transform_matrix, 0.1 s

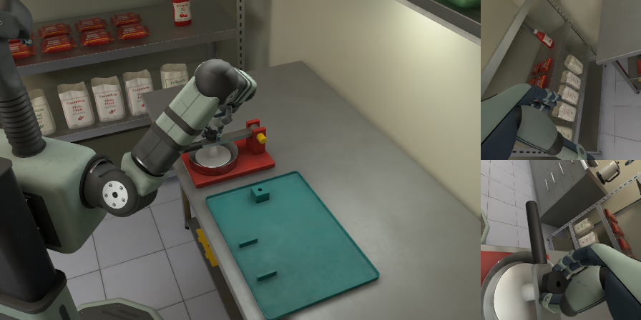R 461 -240 127, 0 -1 -100, 13 99 -1, 32, tips 13 15 104, 19 59 105, 4 60 105, -10 55 103. L 428 343 321, 0 0 -100, -100 0 0, 81, tips 13 10 103, 18 -89 104, 3 -89 105, -11 -90 102. Base. Camera -524 -677 915, 73 26 -64, 33 -95 -1
right matrix: -0.991 0.132 0.003 0.461 0.132 0.991 -0.008 -0.240 -0.004 -0.008 -1.000 0.127; gripper: 0.032; thumb: 0.013 0.015 0.104; index: 0.019 0.059 0.105; middle: 0.004 0.060 0.105; ring: -0.010 0.055 0.103
left matrix: 0.000 -1.000 -0.002 0.428 -1.000 0.000 -0.001 0.343 0.001 0.002 -1.000 0.321; gripper: 0.081; thumb: 0.013 0.010 0.103; index: 0.018 -0.089 0.104; middle: 0.003 -0.089 0.105; ring: -0.011 -0.090 0.102
base: 0.000 0.000 0.000

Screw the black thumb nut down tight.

right matrix: -0.821 0.570 0.007 0.463 0.570 0.822 -0.008 -0.240 -0.010 -0.002 -1.000 0.126; gripper: 0.017; thumb: 0.014 0.035 0.099; index: 0.018 0.047 0.102; middle: 0.004 0.053 0.103
left matrix: 0.000 -1.000 -0.002 0.429 -1.000 0.000 -0.002 0.342 0.002 0.002 -1.000 0.321
